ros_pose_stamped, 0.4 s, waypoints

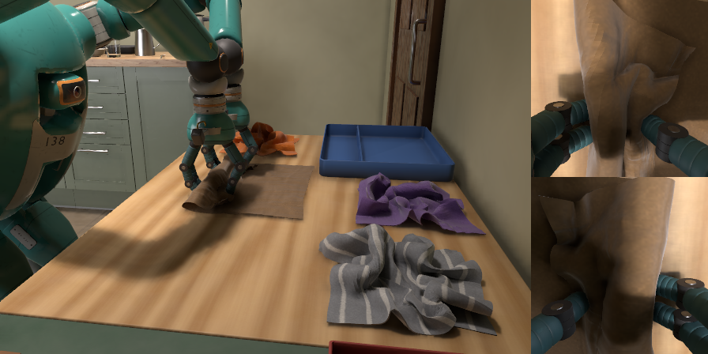R 480 -66 19, 1 0 -100, -100 0 -1, 45, tips 0 -32 145, 12 31 147, -12 30 146. L 483 56 20, 1 0 -100, 100 0 1, 32, tips 0 24 145, 12 -24 146, -12 -26 146. Base. Camera 710 -861 318, -15 93 -32, 99 16 -1
right_pose: {position: {x: 0.4796, y: -0.0658, z: 0.0193}, orientation: {x: -0.709, y: 0.706, z: -0.001, w: 0.004}}
right_gripper: {position: 0.0450}
right_thumb: {thumb_x: 0.0000, thumb_y: -0.0315, thumb_z: 0.1452}
right_index: {index_x: 0.0115, index_y: 0.0313, index_z: 0.1466}
right_middle: {middle_x: -0.0115, middle_y: 0.0298, middle_z: 0.1463}
left_pose: {position: {x: 0.4832, y: 0.0560, z: 0.0203}, orientation: {x: 0.709, y: 0.706, z: 0.003, w: 0.003}}
left_gripper: {position: 0.0323}
left_thumb: {thumb_x: 0.0000, thumb_y: 0.0244, thumb_z: 0.1445}
left_index: {index_x: 0.0115, index_y: -0.0236, index_z: 0.1457}
left_middle: {middle_x: -0.0115, middle_y: -0.0264, middle_z: 0.1462}
base: {forward: 0.0000, left: 0.0000, turn_left: 0.000}

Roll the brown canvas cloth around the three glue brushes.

right_pose: {position: {x: 0.4784, y: -0.0661, z: 0.0167}, orientation: {x: -0.710, y: 0.705, z: 0.000, w: 0.001}}
right_gripper: {position: 0.0295}
right_thumb: {thumb_x: 0.0000, thumb_y: -0.0249, thumb_z: 0.1442}
right_index: {index_x: 0.0115, index_y: 0.0259, index_z: 0.1456}
right_middle: {middle_x: -0.0115, middle_y: 0.0259, middle_z: 0.1453}
left_pose: {position: {x: 0.4830, y: 0.0560, z: 0.0185}, orientation: {x: 0.708, y: 0.706, z: 0.003, w: 0.002}}
left_gripper: {position: 0.0291}
left_thumb: {thumb_x: 0.0000, thumb_y: 0.0230, thumb_z: 0.1449}
left_index: {index_x: 0.0115, index_y: -0.0228, index_z: 0.1464}
left_middle: {middle_x: -0.0115, middle_y: -0.0231, middle_z: 0.1461}
base: {forward: -0.0001, left: 0.0000, turn_left: 0.000}
